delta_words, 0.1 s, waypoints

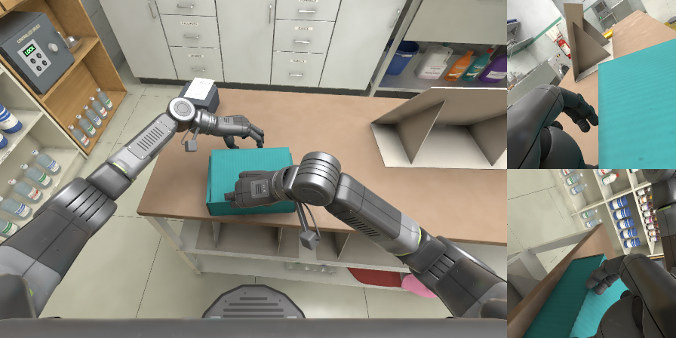R -3 521 274, -3 90 43, -99 1 -10, 62, tips 15 7 125, 24 84 126, 6 84 125, -9 41 66, -21 39 60. L -9 551 456, 43 90 -2, -89 42 -16, 44, tips 9 -15 124, 23 -74 125, 6 -74 125, -10 -40 66, -21 -39 60. Base. Head 0 55. Camera 1454, 0 82 57, 100 0 0

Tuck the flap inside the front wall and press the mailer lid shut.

R right 1 down 8 away 1 tipleft 1 close 15t506505500i500499500m500501500r500500499l500500500 L up 40 near 20 tipnear 1 close 4t511496500m500500500r500500499l500500500 B500500500 E496498
